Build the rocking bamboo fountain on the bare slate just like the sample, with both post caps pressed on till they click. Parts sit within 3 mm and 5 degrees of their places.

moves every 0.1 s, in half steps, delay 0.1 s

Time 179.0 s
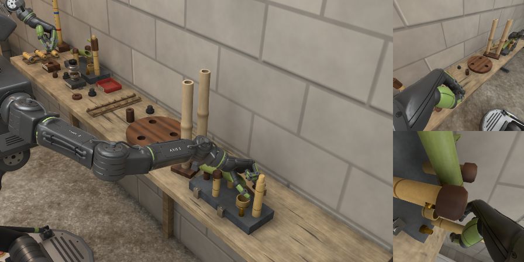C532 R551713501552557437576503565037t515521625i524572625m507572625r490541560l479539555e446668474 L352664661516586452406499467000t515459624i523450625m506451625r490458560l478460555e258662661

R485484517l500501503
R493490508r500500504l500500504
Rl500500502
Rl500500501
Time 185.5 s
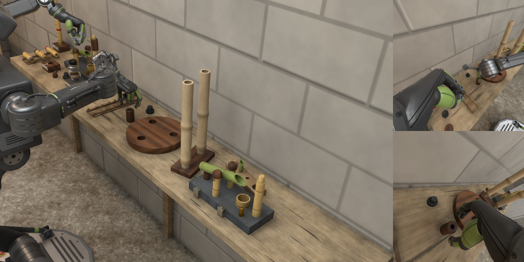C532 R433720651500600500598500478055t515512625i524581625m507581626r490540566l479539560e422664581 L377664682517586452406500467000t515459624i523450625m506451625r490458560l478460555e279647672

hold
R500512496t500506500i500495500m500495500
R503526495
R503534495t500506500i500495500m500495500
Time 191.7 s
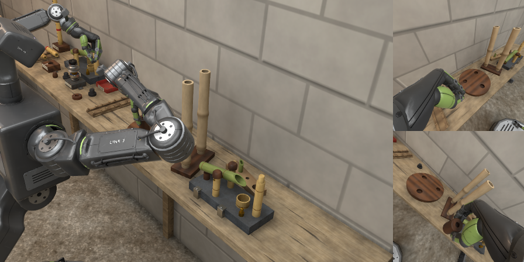C532 R467671531501600500564499577028t514524624i524568626m506567625r490543556l478542551e493636448 L406664631520586453408500460000t515459624i523450625m506451625r490458560l478460555e309647614

B494429510
B494428511
B494427511
B493427510
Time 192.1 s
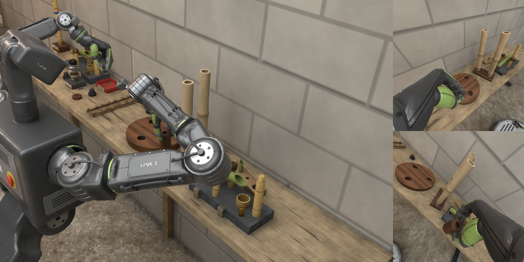C532 R483671513501600500562499579028t514524624i524568626m506567625r490543556l478542551e509636433 L420664611521586454409500458000t515459624i523450625m506451625r490458560l478460555e321647595

B493428510
Ri498489497m500494498 B494428511
B494429511
B494432510
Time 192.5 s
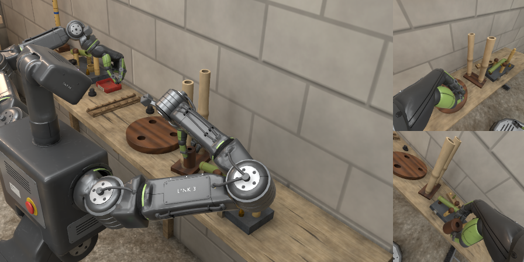C532 R502671492501600501559499581028t514524624i524568626m506566625r490543556l478542551e531636413 L436663588523586454411500455000t515459624i523450625m506451625r490458560l478460555e338647568

B494434509
B495436509
B495440509
B495443509
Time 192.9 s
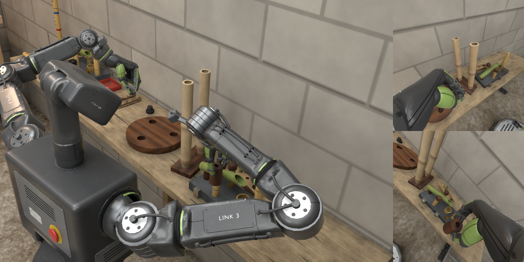C532 R520671473500600501557499582028t514524624i524568625m506566625r490543556l478542551e551636395 L451664567524586455412500453000t515459624i523450625m506451625r490458560l478460555e354647545

B495448508
B496452507
B496457506
B496461505
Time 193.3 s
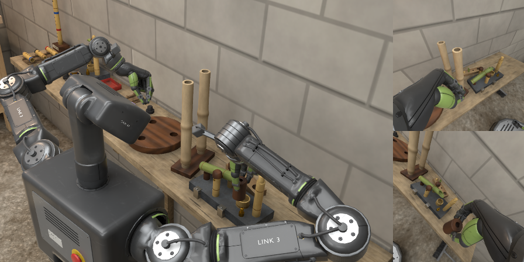C532 R535671459500600501555499584028t514524624i524568625m506566625r490543556l478542551e568636381 L463663552525586456413500451000t515459624i523450625m506451625r490458560l478460555e367647526

B497467505
B498473504
B498478503
B498484502
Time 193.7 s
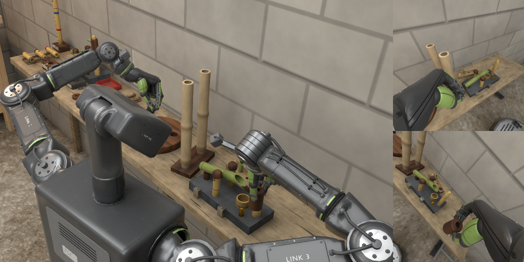C532 R544671451500600501554499584028t514524624i524568625m506566625r490543556l478542551e579636373 L471663542525586456414500449000t515459624i523450625m506451625r490458560l478460555e376647515

B499490502
hold
hold
hold
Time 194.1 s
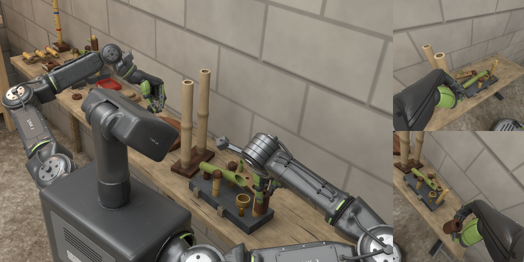C532 R546671448500600501553499585028t514524624i524568625m506566625r490543556l478542551e582636370 L473663540526586456414500449000t515459624i523450625m506451625r490458560l478460555e379647511

hold
hold
hold
R504500516500498500500
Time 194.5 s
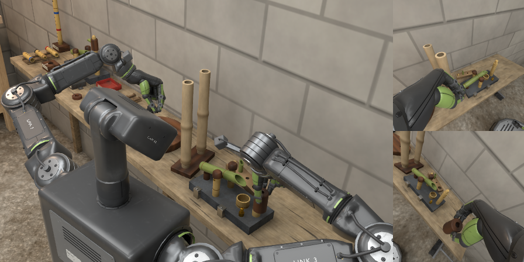C532 R546671449500600500553499585028t514524624i524568625m506566625r490543556l478542551e582636370 L473664540526586456414500449000t515459624i523450625m506451625r490458560l478460555e378647511

R507502539500496500500
R512504563500494500500
R515504581502494501500
R518504592502494501500
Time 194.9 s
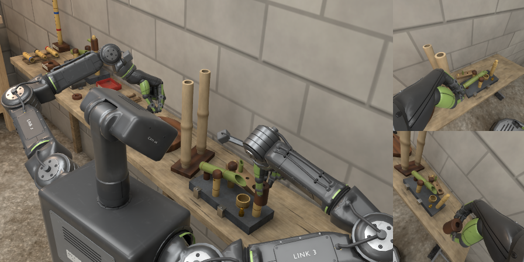C532 R548672462500600500550500587028t514524624i524568625m506566625r490543556l478542551e582637380 L473664540526586456414500449000t515459624i523450625m506451625r490458560l478460555e379647511

R521504598502494501500e491496571
R522502601503494499500
R519502597503494499500
R518506587503494499500
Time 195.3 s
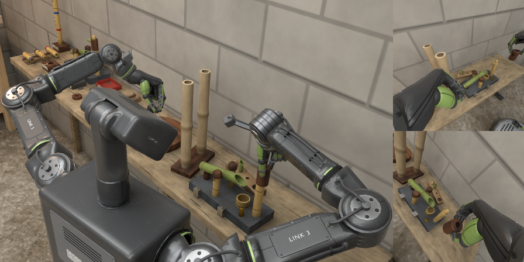C532 R552673481500600500547500588028t514524624i524568625m506566625r490543556l478542551e581636391 L473664540526586456414500449000t515459624i523450625m506451625r490458560l478460555e379647511

R515512574501494498500
R510516550503496499500
R505518526503496499500
R503510506
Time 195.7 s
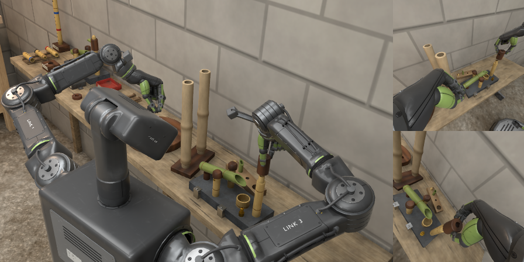C532 R555676496500600501543499590028t514524624i524568625m506566625r490543556l478542551e578639404 L473664540526586456414500449000t515459624i523450625m506451625r490458560l478460555e378647511

R501502498
R499498497
hold
hold
hold
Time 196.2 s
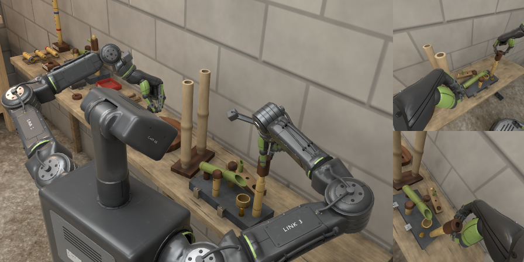C532 R555677496501600501542499591028t514524624i524568625m506566625r490543556l478542551e578640404 L473664540526586456414500449000t515459624i523450625m506451625r490458560l478460555e378647511

hold
R502500497499500502500
R501504498496502502500
R500508500
R500508500497500501500
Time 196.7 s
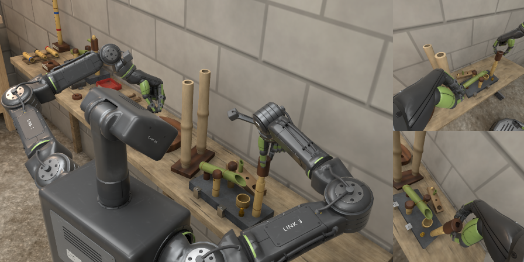C532 R555678496499600499543501590028t514524624i524568625m506566625r490543556l478542551e578640404 L473664540526586456414500449000t515459624i523450625m506451625r490458560l478460555e378647511

R503508499497500501500
R501508498
R501510498
R499510497
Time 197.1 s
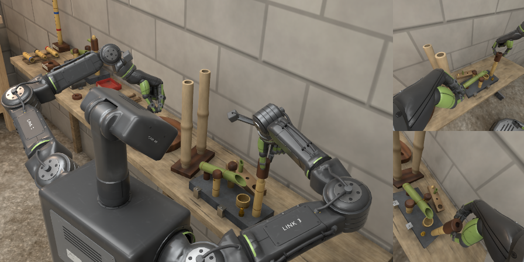C532 R555680497499600498543502590028t514524624i524568625m506566625r490543556l478542551e578641406 L473664540526586456414500449000t515459624i523450625m506451625r490458560l478460555e378647511

R500508496
R500508496
R501508498
R501508498
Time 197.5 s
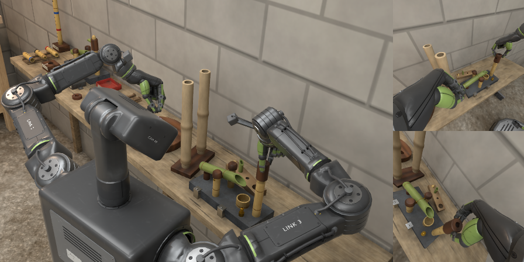C532 R555683497499600498543502590028t514524624i524568625m506566625r490543556l478542551e578642406 L473664540526586456414500449000t515459624i523450625m506451625r490458560l478460555e378647511

R499508497
R500508496e500498500
R500508496
R499508497
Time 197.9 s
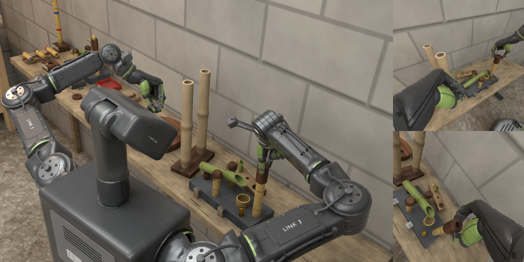C532 R555685496499600498543502590028t514524624i524568625m506566625r490543556l478542551e579643406 L473664540526586456414500449000t515459624i523450625m506451625r490458560l478460555e378646511

R499508497
hold
hold
Rt501509498i499494498m500497499 L501492475502496501500t500499500i500500499m500499500r500501501e492508493
